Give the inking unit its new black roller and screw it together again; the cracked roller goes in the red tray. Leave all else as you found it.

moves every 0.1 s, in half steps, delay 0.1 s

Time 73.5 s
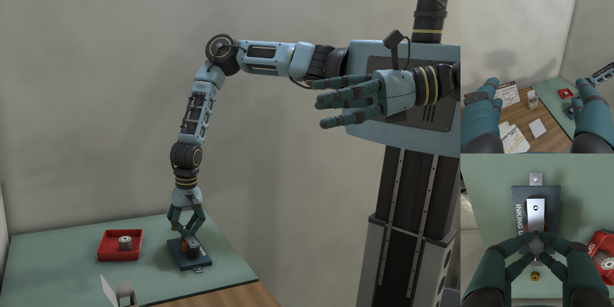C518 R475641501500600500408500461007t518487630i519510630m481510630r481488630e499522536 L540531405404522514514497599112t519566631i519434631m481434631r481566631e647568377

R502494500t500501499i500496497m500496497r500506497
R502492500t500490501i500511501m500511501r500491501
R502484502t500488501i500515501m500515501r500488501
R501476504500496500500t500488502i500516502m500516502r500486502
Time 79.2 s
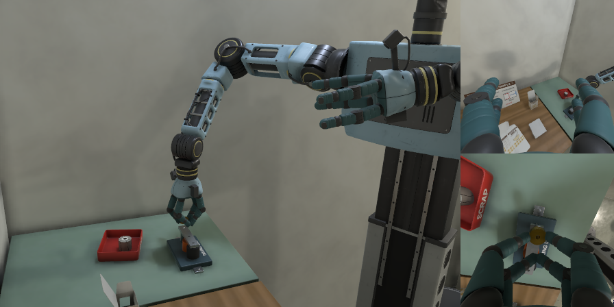C518 R475636505500600500579500561018t518484630i519518631m481504627r481494627e505525548 L540531405404522514514497599112t519566631i519434631m481434631r481566631e647569377

R507502497500484500500
hold
hold
R504498501
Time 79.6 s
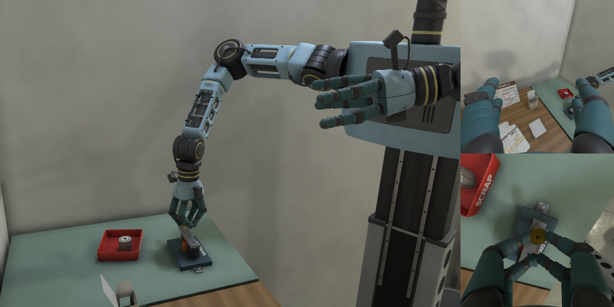C518 R476637504500600500572500569018t518484630i519518631m481504627r481494627e505526547 L540531405404522514514497599112t519566631i519434631m481434631r481566631e647569377

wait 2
R502500502
R500502502
R500504502e490496490
R502504500e489492485
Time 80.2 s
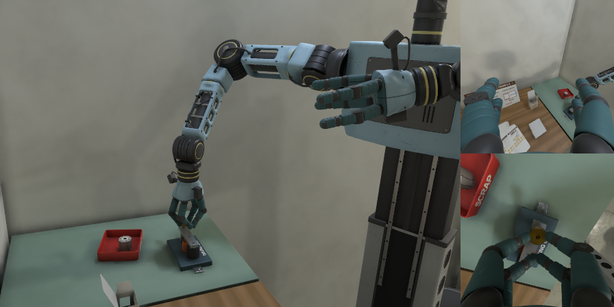C518 R476638504500600500573500569018t518484630i519518631m481504627r481494627e505526547 L540531405404522514514497599112t519566631i519434631m481434631r481566631e647569377

R502506500
R502504500
R502504500
R504504501
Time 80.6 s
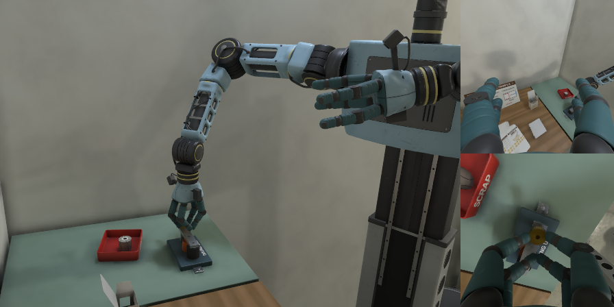C518 R476639504500600500573500569018t518484630i519518631m481504627r481494627e503525545 L540531405404522514514497599112t519566631i519434631m481434631r481566631e647569377

R504506501
R504496501
hold
hold
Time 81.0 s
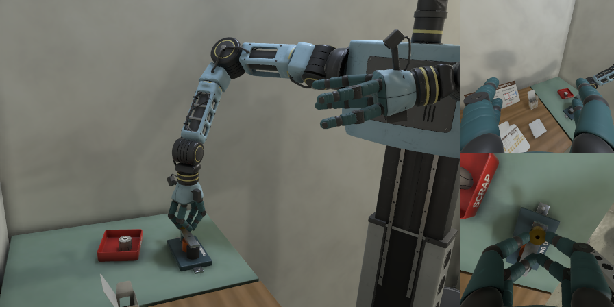C518 R476639504500600500573500569018t518484630i519517631m481504627r481494627e503524543 L540531405404522514514497599112t519566631i519434631m481434631r481566631e647569377

hold
hold
hold
R500498498500524500500
R497498495500550500500
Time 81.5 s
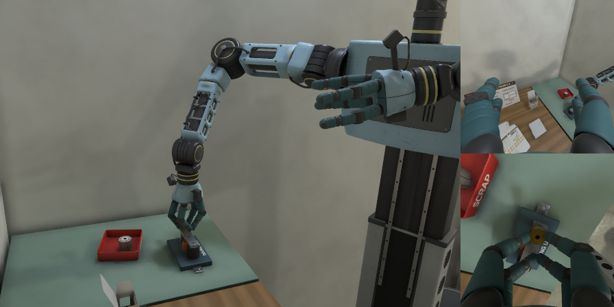C518 R476639504500600500572500569018t518484630i519517631m481504627r481494627e503525544 L540531405404522514514497599112t519566631i519434631m481434631r481566631e647569377

R491498494500588500500
R487498493498614502500t500519492i500468482e487488473
R482498496500632502500e485486471
R482498500500638502500e486488469
